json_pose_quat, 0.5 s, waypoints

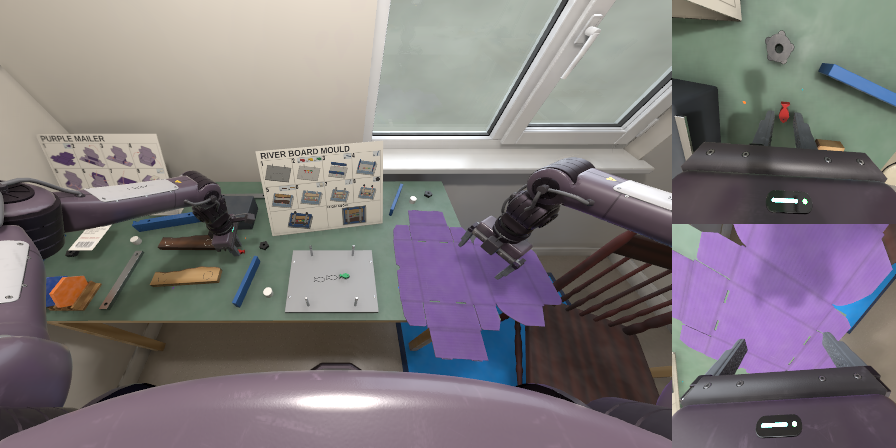R 440 -407 133, 0 0 -100, -85 -53 0, 110. L 534 340 29, 0 0 -100, -99 -11 0, 27. Base. Head 0 52. Camera 131 -1 689, 61 0 -79, 0 -100 0
{"right": {"position": [0.440, -0.407, 0.133], "rotation": [0.001, 0.876, -0.483, 0.000], "gripper": 0.110}, "left": {"position": [0.534, 0.340, 0.029], "rotation": [0.000, -0.744, 0.668, 0.000], "gripper": 0.027}, "base": [0.000, 0.000, 0.000], "head": [0.001, 0.909]}

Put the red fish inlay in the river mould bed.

{"right": {"position": [0.440, -0.406, 0.133]}, "left": {"position": [0.534, 0.340, 0.015], "rotation": [0.000, -0.735, 0.678, 0.001]}}
